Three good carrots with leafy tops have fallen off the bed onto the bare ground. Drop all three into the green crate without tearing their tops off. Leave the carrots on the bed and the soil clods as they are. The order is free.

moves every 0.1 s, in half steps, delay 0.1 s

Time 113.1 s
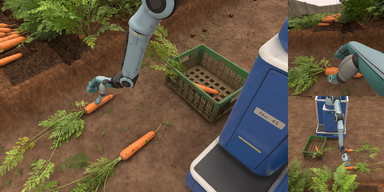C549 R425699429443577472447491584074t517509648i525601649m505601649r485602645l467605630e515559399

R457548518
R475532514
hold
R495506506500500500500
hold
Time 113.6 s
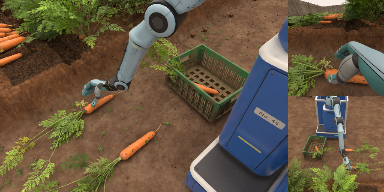C549 R418706431444577471444489582074t517509648i525601649m505601649r485602645l467605630e516573398

hold
hold
R504522501501500502500t500502500i500498500m500497500r500498500l500497500
R505546503499498504500t500505500i500496500m500495500r500495500l500494500
R509564501i500496500m500495500
R507564502t500504500i500495500m500495500r500495500l500495500
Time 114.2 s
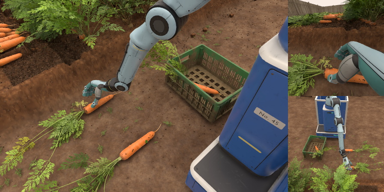C549 R418709431443577471444489582071t518511648i525600649m505599649r485600645l467602630e518577397

R504554501t500504500i500495500m500495500r500495500l500494500
R503544501t500504500i500495500m500495500r500495500l500494500
R502528499t500504500i500495500m500495500r500495500l500494500
Rt500504500i500495500m500495500r500494500l500494500
Rt500504500i500494500m500495500r500494500l500494500
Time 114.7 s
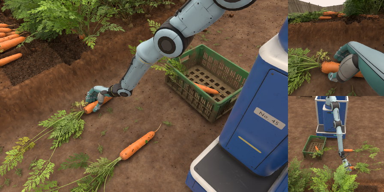C549 R419720431443576470443489581057t518517648i525592649m505591649r485592645l467593630e524592395

R500502500t500499500i500494500m500495500r500494499l500494500
Rt500499500i500494500m500495500r500494499l500495500
Ri500494500m500495500r500494500l500495500
Ri500494500m500495500r500495500l500495500
Ri500494500m500495500r500495500l500495500
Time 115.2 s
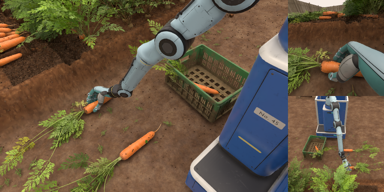C549 R419720432443576470443489582048t518517648i525583649m505583649r485584645l467584630e524593394

Ri500494500m500495500r500494500l500495500
Ri500494500m500495500r500494500l500495500
Ri500494500m500495500r500494500l500495500
Ri500494500m500495500r500493499l500495500
Ri500498500m500495500r500493499l500495500
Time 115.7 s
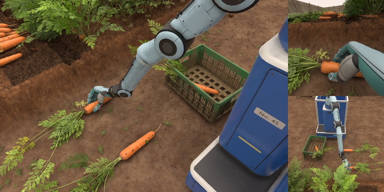C549 R419720432442576471443489582041t517516648i525574650m505576649r486580646l467576630e524593394

Ri500499499m500498500r500493499l500495500
Rt501516498i499493497m500498498r499493500
Rt502526496i499488496m500496498r499493500
R503500497t503534493i499484495m500493497l501498500
R505478496
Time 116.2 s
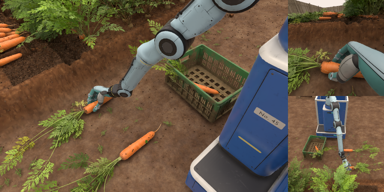C549 R419720432442576471443488582037t517518648i525572649m505573649r485573646l466571630e524593394

R507452496t502532493i499482494m500490496r501493499l502497499e463418522
R510416497498502501500i499481494r501496498l502496499e440370537
R515390500498504501500r501496498l501497499e425336548
R532378496498506501500e426320550
R550370493499508498500t501532493m501492497r500498499l500499500e438316544
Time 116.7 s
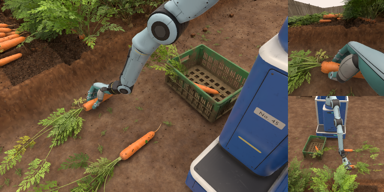C549 R421710431442576471444489582036t518518648i525571650m504572649r485569645l467569630e517577399

R572372490499510498500
R589378491499512498500
R606392490498514501500
R618406490498516501500
R629420491498518501500
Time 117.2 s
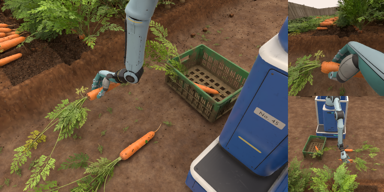C549 R435687430440576476451489586036t518518648i525571650m505572649r485569645l467569630e509544405

R637432495500520500500t500532493r501499500l501498500
R642444498500522500500
R644454499500522500500
R645462503498524501500
R647468507498524501500
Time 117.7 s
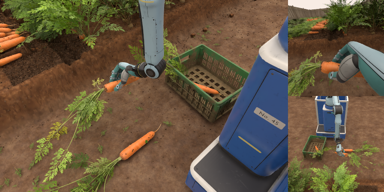C549 R461674429437576484463489592036t518518648i525571650m505572649r485570645l467568630e514528410

R648472511500524500500
R649476514500524500500
R650480518500524500500
R649484523500526500500
R647488528501526502500
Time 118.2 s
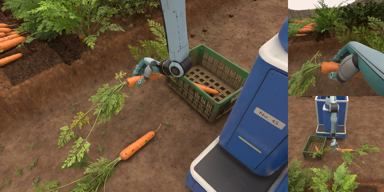C549 R490669432436576494479489597036t518518648i525571650m505572649r485570645l467568630e525524417

R646490532500526500500
R645492536500526500500
R643492541500524500500
R642494546500524500500t499532493r500498499l500498499
R639496551500526500500
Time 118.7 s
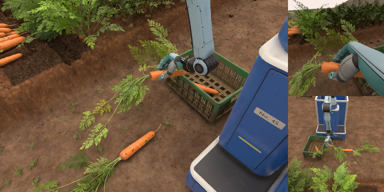C549 R519667439436576505496489599036t518518648i525571650m505572649r485570645l467568630e543525430

R639498555500526500500
R636498560500526500500
R635498565500524500500
R633498565500524500500
R630498568500524500500
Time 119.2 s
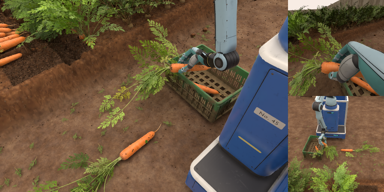C549 R546667450437576516512489599036t517518648i525571650m505572649r485570645l466568630e571526443

R627498571500524500500
R618498570500522500500
R607498567500522500500
R592498561500518500500
R580498555500516500500
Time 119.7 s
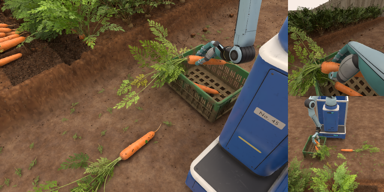C549 R571667464440576525527489596036t517518648i525571650m505572649r485570645l466568630e599524449

R559498540501512497500
R534498523
hold
hold
hold
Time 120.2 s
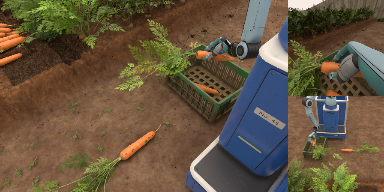C549 R582666472442576530534489593036t517518648i525571650m505572649r485570645l466568630e609523449

hold
R500504500
R500528500
R500558500
R497588499
R498604501
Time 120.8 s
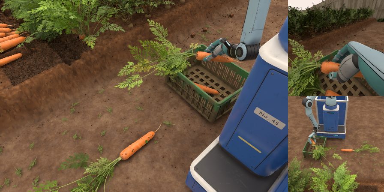C549 R582670472443576530534489593036t517518648i525571650m505572649r485570645l466568630e609527449

R497612499
R500612500
R499606498
R500596500t500525496i500487496m500494498r500499500
R500582500t500508499i500496499m500498499r500499500l500499500
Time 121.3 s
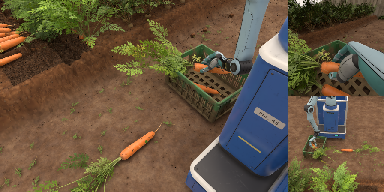C549 R581691473442576530534489593036t517518648i525571650m505572649r485570645l466568630e608548447

R500568500t500499500i500501500m500501500r500501500l500501500
R500546500
R500528500i500502500m500501500r500501500
Rt501501500m500501500r500501500l501501500
Rt501499500i500503500m500503500r500503500l501503500
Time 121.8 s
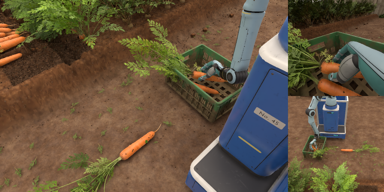C549 R581704472442576530534489593040t516515648i525573650m505573649r485571645l465570630e608560444

Rt502498500i500508500m500509500r500505499l501508500
R502500499t502498499i500513499m500514500r501511499l501512499
Rt501497500i500516499m500515500r500517499l501518499
Rt500495500i500515500m500513500r500513500l500517500
Rt500493500i500513500m500512500r500514500l500519500
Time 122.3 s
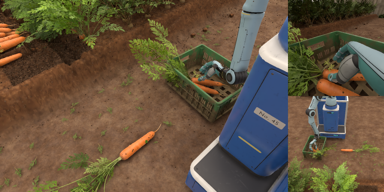C549 R581705473443576530534489593056t518513648i525586649m505587649r486583645l467583630e608560444

R499494498t500493500i500510500m500510500r500513500l501513500
R497466497t500496500l501508500
R492434496t500499500l501503500
R482402489500496500500t500502500l500501500
R470386478502492499500t500503500
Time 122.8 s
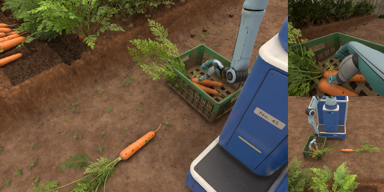C549 R581701472443576531535489593078t518505648i525600649m505601649r485601645l467604630e607557445

R453384462503486501500t500503500e467400521
R435392447505482503500t500503500
R418412431506478505500t500503500
R405430418506476505500
R399452410506474505500
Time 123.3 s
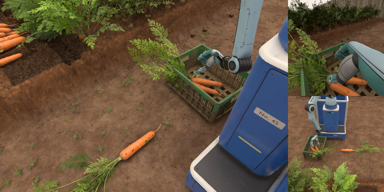C549 R572680465441576527527487595074t518509648i525600649m505601649r485601645l467604630e600538448

R397466404506472505500
R396480402508470506500
R397490398508470506500
R397496398506470506500
R398502396506470506500
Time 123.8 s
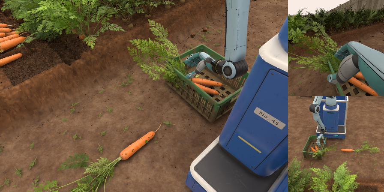C549 R551672446435573519509483598073t518510648i525600649m505601649r485601645l467604630e580537443

R400504395506470506500
R402508394506470506500
R403512392506470506500
R403516392506470506500
R404518394506470506500
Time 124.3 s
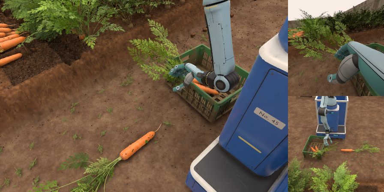C549 R531673425430570508490478597073t518510648i525600649m505601649r485601645l467604630e556543429

R404520394504470505500
R406524393504472505500
R406528393504472505500e390540377
R408534393504472507500
R408538394504472507500
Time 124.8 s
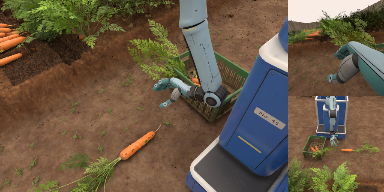C549 R512677403427568497472474593073t518510648i525600649m505601649r485601645l467604630e532550407

R408542394504472507500
R411548396504472507500
R412552400504472507500
R415560401502472506500
R419566408502474506500
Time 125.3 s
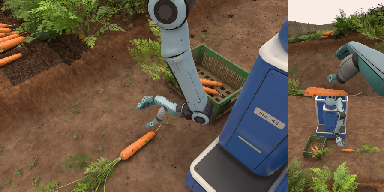C549 R494686382425564485457470585073t518510648i525600649m505601649r485601645l467604630e518559381

R425570414501476504500
R436572428501480504500
R447570439503484503500
R459564454503488501500
R468554466501490502500
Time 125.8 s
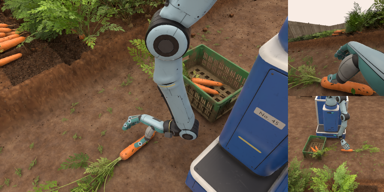C549 R479700366426562474445467577073t518510648i525600649m505601649r485601645l467604630e516572365

R481534481
R491518490
hold
hold
hold
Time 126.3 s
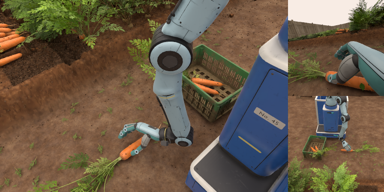C549 R475707361427561471442466574073t518510648i525600649m505601649r485601645l467604630e517578361

R500504500m500499500
R501524502502498499500t500504500i500497500m500496500r500496500l500496500
R499546503502496499500t500505500i500496500m500495500r500495500l500495500
R501562502t500505500i500496500m500495500r500495500
R499562503t500505500i500495500m500495500r500495500l500496500
R503556501t500504500i500495500m500494500r500495500l500495500
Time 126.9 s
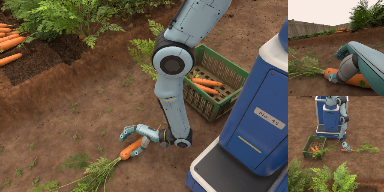C549 R475712361427562470441466573065t518514648i525597649m505596649r485597645l467599630e520583362

R501544502t500504500i500495500m500494500r500495500
R500528500t499499500i500495500m500494500r500495500l500496500
Ri500494500m500494500r500495500l500495500
Ri500494500m500494500r500495500
R500502500i500494500m500494500r500495500l500495500
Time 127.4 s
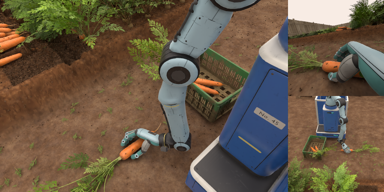C549 R475720361427562470441466573054t518517648i525589649m505587649r485589645l467592630e524591361

Rt499498500i500494500m500494500r500495500l500495500
Ri500494500m500494500r500495500l500495500
Ri500494500m500494500r500495500l500495500
Ri500494500m500494500r500495500l500495500
Ri500494500m500494500r500495500l500495500
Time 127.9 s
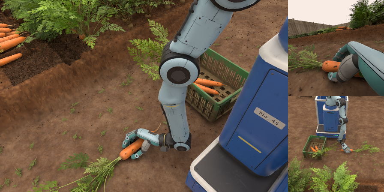C549 R475721361427562470441466573044t519517648i525580649m505578650r485581645l467585630e524591362

Ri500494500m500494500r500495500l500495500
Ri500496500m500499499r500495500l500494500
Rt499513499i500495498m500497498r500493500l500492500
Rt500524496i500491496m500495497r500493500l500491500
Rt501532494i499487495m500493497
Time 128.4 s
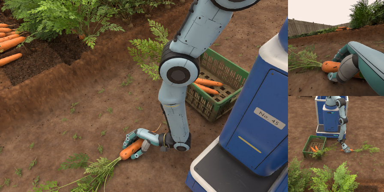C549 R475720362427562470441466573039t519516648i525573650m505573649r485573645l467579630e524591362

Rt502529494
Rt502529494i499483495m501490497r500495499l498494499
R503498497
R503476497m501489496
R504446501t502529494r500498500
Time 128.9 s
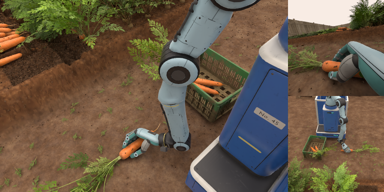C549 R475720362427562471441465572035t518520648i525574650m505573650r485568645l468573631e524591362

R504410507r500497499l500497500
R509384516497502499500
R519368528497506499500
R529364539497508499500
R540370555497512499500
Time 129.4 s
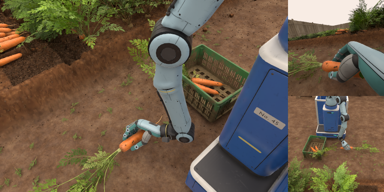C549 R477701364427562471442466574035t518520648i525573649m505573650r485567645l467569630e517575365

R552380567495514497500t503530493i499485494m501491496
R562394579495518497500e503408597
R572406589495520497500
R580422596493522498500
R584434602493524498500
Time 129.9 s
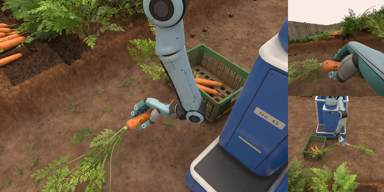C549 R489680379426563478450470581035t519520648i525574649m505573650r485566644l467569630e515554380

R589448604493524498500
R592458606493526498500
R594466607493526498500
R600474605492526496500
R602478604492526496500
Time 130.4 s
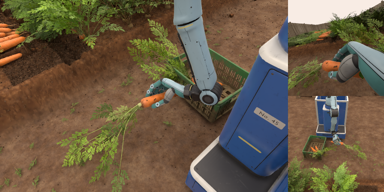C549 R506670400424564487463475590035t519520648i525574649m505573650r485566644l467569630e529545407

R604482604492526496500
R605486601493526498500
R608488598491526499500
R608490598491526499500
R610492598491526499500
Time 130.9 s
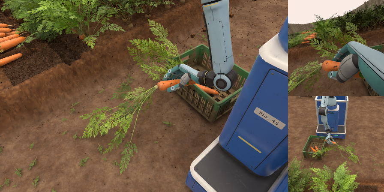C549 R527668421424565497479480596035t519520648i525574649m505573650r485566644l467569630e557540430

R613494595493526498500
R615494592493526498500
R616494591493528498500
R618496589491526499500
R617498585491526499500
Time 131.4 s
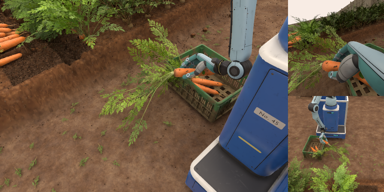C549 R549667440425565507497486599035t519520648i525574649m505573650r485566644l467569630e588536443

R615498581491526499500
R609498575493524498500e612476515
R599498568493522498500
R586498555494518500500
R571498545496516499500
